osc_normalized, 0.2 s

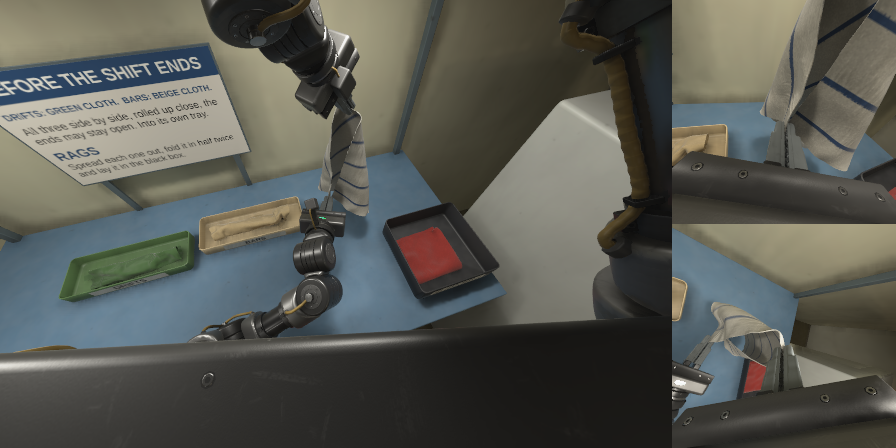R 564 -51 418, 46 -42 -78, 57 -54 62, 2. L 520 -3 168, 95 -16 -28, -17 -99 0, 2. Base. Head -3 57. Camera 120 -5 671, 54 -3 -84, -5 -100 0

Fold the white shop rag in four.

[-0.022, -0.025, -0.015, 0.016, 0.031, 0.060, 1.00, -0.052, 0.106, 0.039, 0.001, -0.003, -0.184, 0.99, 0.000, 0.000, 0.000, 0.000, 0.000]
